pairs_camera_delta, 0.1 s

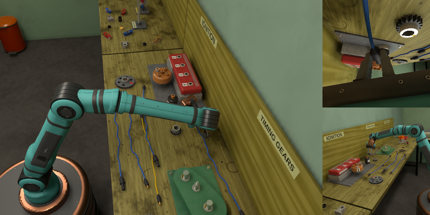R 142 42 1322, -23 -2 97, -83 53 -19, 19. Camera 1884, 3 -71 -71

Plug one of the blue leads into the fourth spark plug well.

position x=-19 y=-39 z=-2 rotation rx=+1.6 ry=+8.3 rz=-8.6 grip=-19
